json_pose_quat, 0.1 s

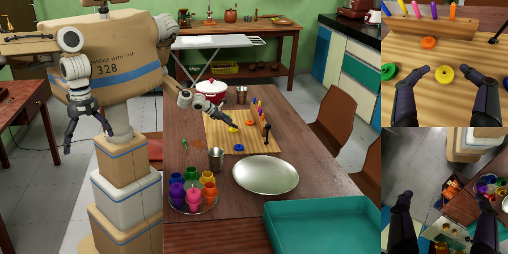R 309 -269 361, 0 0 -100, 0 100 0, 126, tips 0 -74 146, 0 74 147. L 172 573 59, 37 69 -62, 88 -48 0, 61, tips 0 40 146, 0 -38 147. Base. Camera 1178 -628 882, -65 59 -48, 68 74 -2
{"right": {"position": [0.309, -0.269, 0.361], "rotation": [0.001, 0.000, -1.000, 0.000], "gripper": 0.126, "thumb": [0.000, -0.074, 0.146], "index": [0.000, 0.074, 0.147]}, "left": {"position": [0.172, 0.573, 0.059], "rotation": [0.223, -0.773, -0.461, -0.375], "gripper": 0.061, "thumb": [0.000, 0.040, 0.146], "index": [0.000, -0.038, 0.147]}, "base": [0.000, 0.000, 0.000]}

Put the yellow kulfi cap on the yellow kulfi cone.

{"left": {"position": [0.171, 0.573, 0.050], "gripper": 0.062, "index": [0.000, -0.039, 0.147]}}
